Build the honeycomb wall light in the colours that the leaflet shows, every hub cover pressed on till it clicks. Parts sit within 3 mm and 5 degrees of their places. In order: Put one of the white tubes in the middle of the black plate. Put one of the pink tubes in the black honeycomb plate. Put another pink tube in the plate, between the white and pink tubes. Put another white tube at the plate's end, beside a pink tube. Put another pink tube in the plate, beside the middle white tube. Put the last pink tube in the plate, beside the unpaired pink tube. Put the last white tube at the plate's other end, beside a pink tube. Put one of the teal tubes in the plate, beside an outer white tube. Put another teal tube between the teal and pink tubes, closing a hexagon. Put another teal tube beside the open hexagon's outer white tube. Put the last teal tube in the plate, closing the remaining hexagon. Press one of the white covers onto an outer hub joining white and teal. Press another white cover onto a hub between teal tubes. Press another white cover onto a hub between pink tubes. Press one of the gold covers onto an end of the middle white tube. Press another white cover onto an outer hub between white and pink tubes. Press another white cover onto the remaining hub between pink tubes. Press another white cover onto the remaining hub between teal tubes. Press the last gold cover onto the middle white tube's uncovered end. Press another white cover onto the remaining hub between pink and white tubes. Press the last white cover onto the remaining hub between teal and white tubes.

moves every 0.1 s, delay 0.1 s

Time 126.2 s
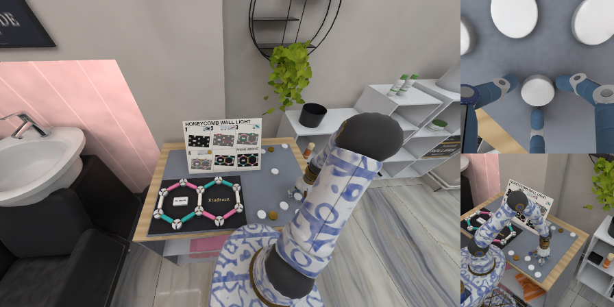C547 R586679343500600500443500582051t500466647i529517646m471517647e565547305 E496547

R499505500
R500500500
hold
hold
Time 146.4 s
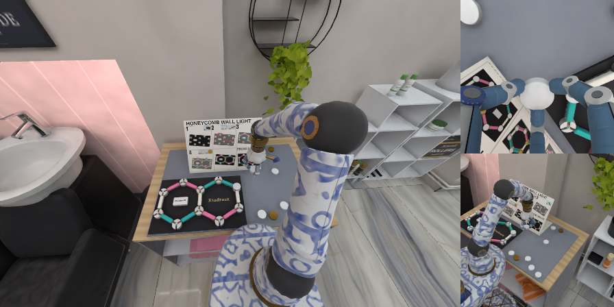C547 R526654366502600501418502443034t500475645i521512646m477513646e543541304 E496547

R443514495
R444515498
R448515503
R455516505
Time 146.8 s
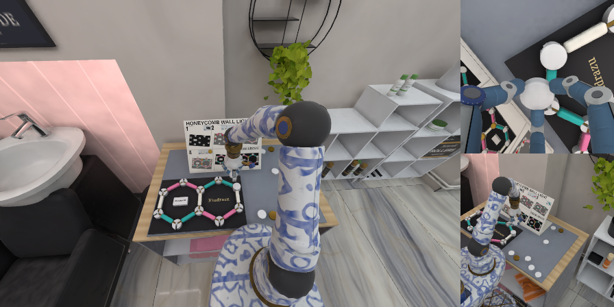C547 R501660363502600501418502443034t500475645i521512646m477513646e533545311 E496547

R465516506i458478467
R477516505
R488516504
R495510502
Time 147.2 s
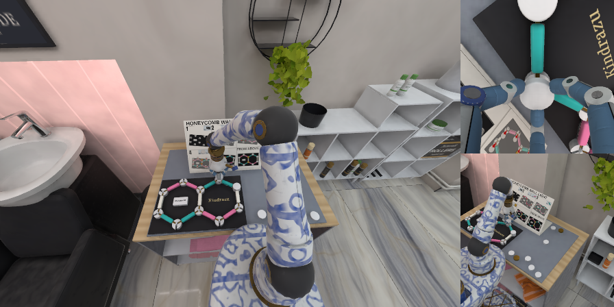C547 R484669366502600500418501443034t500476645i521513646m477513646e523553320 E496547

hold
hold
hold
R502501500
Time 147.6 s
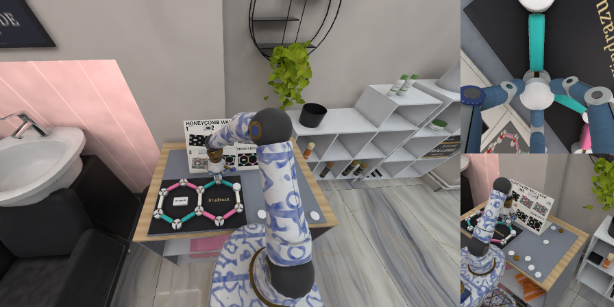C547 R483670366501600501418501443034t500476645i521513646m477513646e523553320 E496547

R503503499
R502505499
R500506500
R500506500
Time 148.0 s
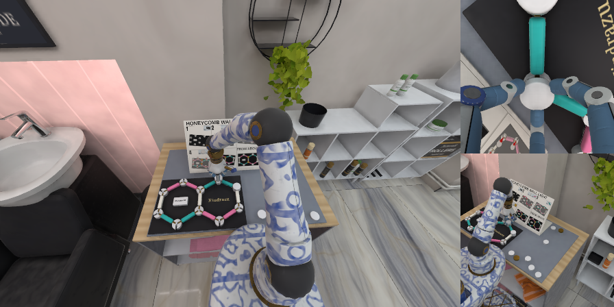C547 R484672366501600501418501443034t500476645i520513646m477513646e523554320 E496547

R500505500
R501505500
R501505500
R501506500
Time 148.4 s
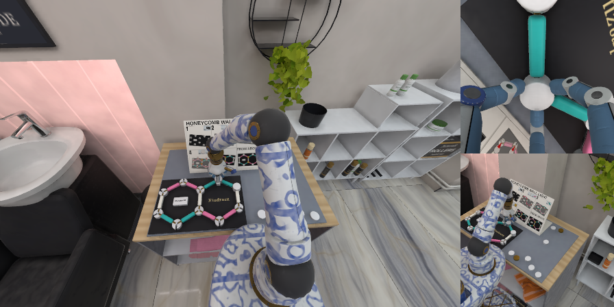C547 R483674366501600501418501443034t500476645i520513646m477513645e523555322 E496547

R500508500
R500510500
R501511500i460476466m542476467
R501511499
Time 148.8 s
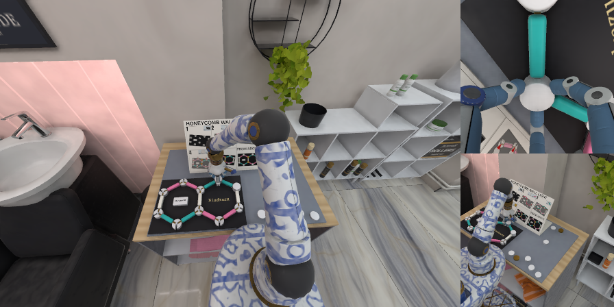C547 R483675366501600501418501443034t500476645i520513645m477513645e522555322 E496547

hold
hold
R501506500t500526486i467480477m534480478
R501502500t500509497i487492495m513492495
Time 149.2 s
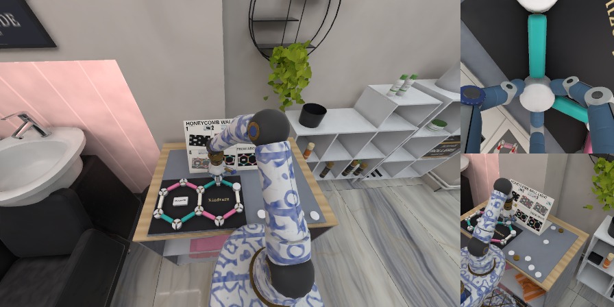C547 R483674366501600501417501444034t500476645i520513645m477513645e522555322 E496547

R501502500t500499500i500500501m500500501
Rt500499500i501500500
Rt500499500i501501500m499501500
Rt500498499i501501499
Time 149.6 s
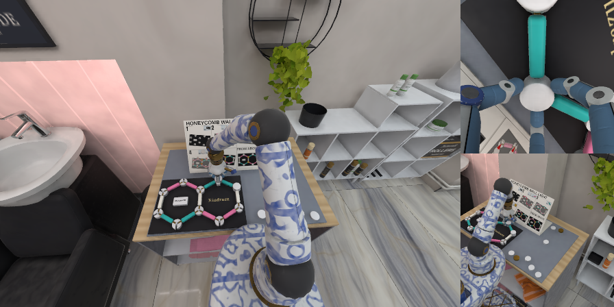C547 R484674366501600501418501443039t500474645i522514646m474514647e523555322 E496547

Rt500495500i505502500m497502499
Rt500494501i507503500m496502500
Rm496502500
R500495500t500494501i506503500m495503500
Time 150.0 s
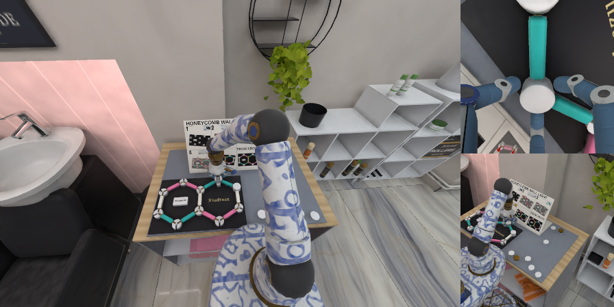C547 R484675366501600501418501443048t500468645i527516646m472516646e523555322 E496547

R501486500t500493501i506503501m495503501
R508480500500500501500
R521478501501500503500m498501500
R536481502502500505500i501500500
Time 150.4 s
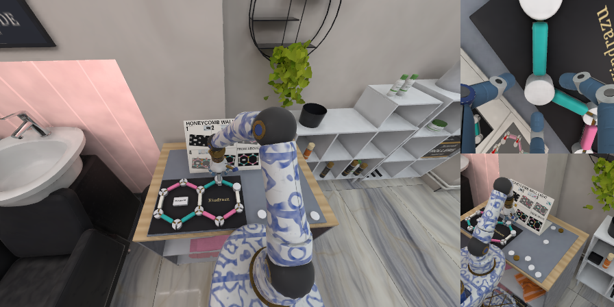C547 R486668366500600501418500443061t500462647i533520647m467519647e525552319 E496547

R551488503503500507500
R559493505503500508500e540488484
R560495507504500509500
R560496509504500510500
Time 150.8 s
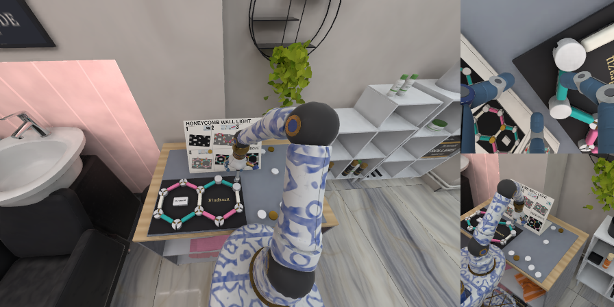C547 R509663368488599506418494443062t500461647i534519647m466519646e540546312 E496547

R560497512504500510500
R560498516504500509500
R559498519504500508500
R558498522503500506500
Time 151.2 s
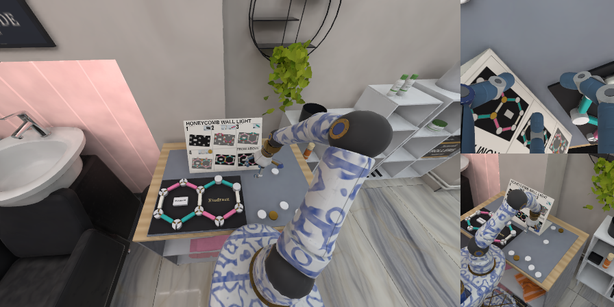C547 R538662376473595513420484443062t500461647i534519647m466519646e567549306 E496547

R558498525502500504500
R555499529
R549500536
R535502544
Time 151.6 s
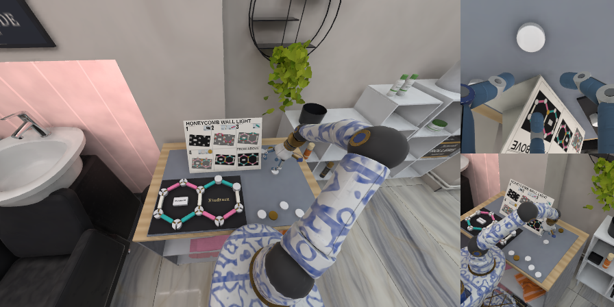C547 R562661389469594514420482442062t500461647i534519647m466519646e580560310 E496547

R513505553
R492507555501500499500
R476508552
R470510545
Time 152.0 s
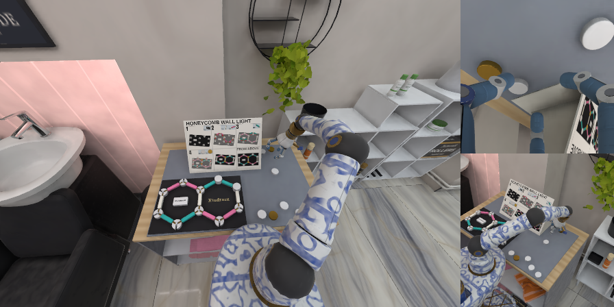C547 R563663409469594514421482442062t500461647i534519647m466519646e579573322 E496547

R471514535
R476517525
R483519514
R489515507
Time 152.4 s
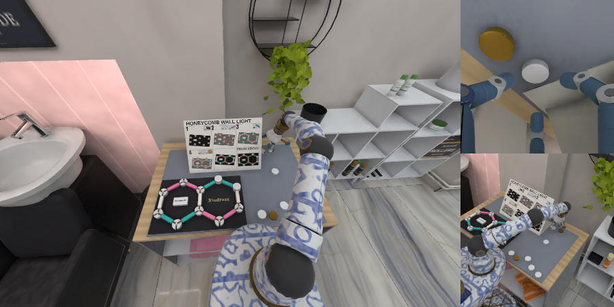C547 R552670423469594514421482442062t500461647i534519647m466519646e569587335 E496547

R495507502
hold
hold
hold
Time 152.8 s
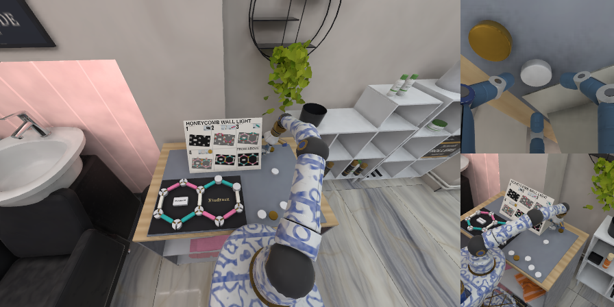C547 R551673424469594514420483442062t500461647i534519647m466519646e567590337 E496547

hold
R496502503
R493506505
R495509503
R499509501
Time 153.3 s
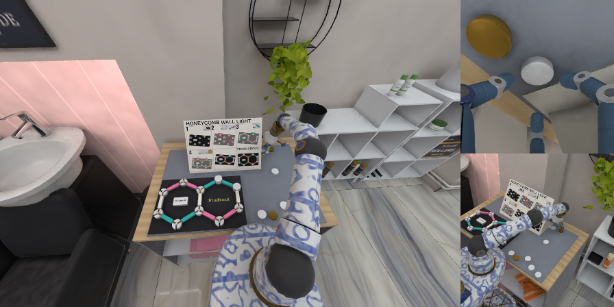C547 R549674425469594514420483442062t500461647i534519647m466519646e566592338 E496547

R500507500
R499505500
hold
R500501500
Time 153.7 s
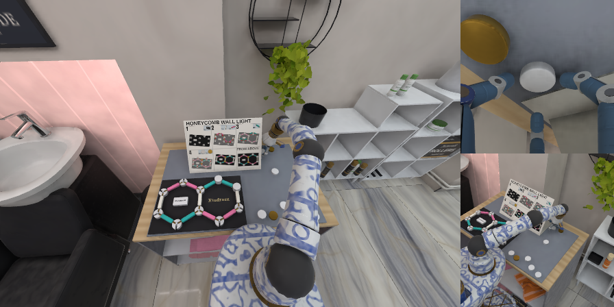C547 R548678425469594515420483442062t500461647i534519647m466519646e566594338 E496547

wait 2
Rt500503500i498498500m502499500
R500501500t500508500i493496500m507496500
Rt500506500i496497500m505498500
Rt500504499i493496499m506497499
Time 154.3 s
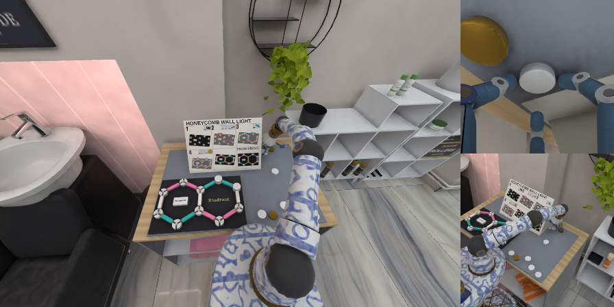C547 R548678425469594514420483442053t500466647i530518647m470517646e566594339 E496547

Rt500508498i489493497m511494497
Rt500510497i486492495m513492496
Rt500510497i489493496
Rt500511497i490490496m507496498
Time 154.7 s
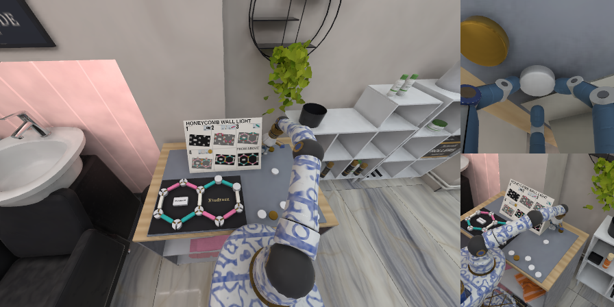C547 R548678425469594515420483442036t500470646i522517645m482510643e566594339 E496547

R500498500i492488497
R502491499
R505482498i493487496
R512473494
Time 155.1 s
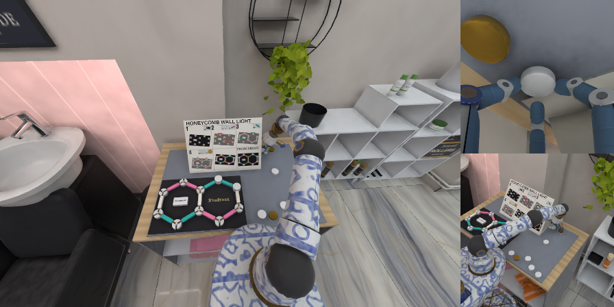C547 R549676425469594515420483442034t500471646i523518646m486508642e566593338 E496547

R519467488
R524467475
R525470462i493486495
R519472453
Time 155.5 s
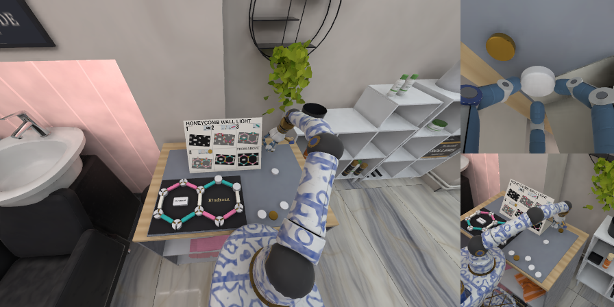C547 R558662417470594515420483442034t500471646i523517646m486508642e572581331 E496547

R508474449
R492481447
R478489446
R467496450499500501500
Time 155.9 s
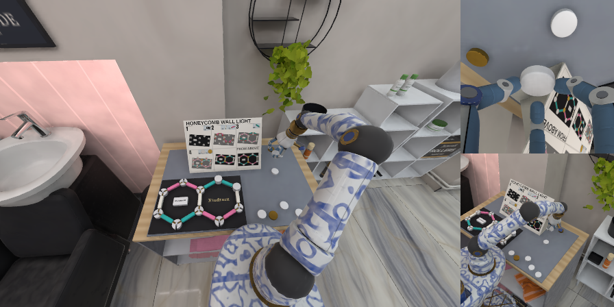C547 R557652391470594516420484442034t500470646i524516646m486508642e576556309 E496547

R460500455
R455504459
R452506462
R451508465i493486495
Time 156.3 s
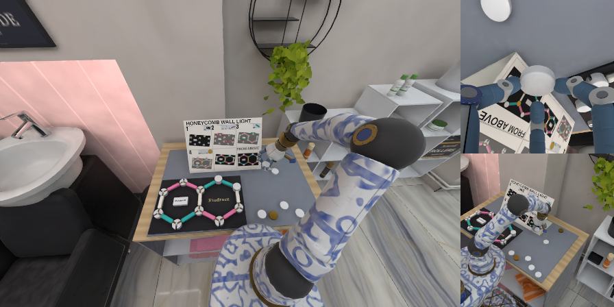C547 R538653372469594516420483442034t500470646i524516646m486508642e567545299 E496547

R450510468
R447511470
R447511472
R448512473
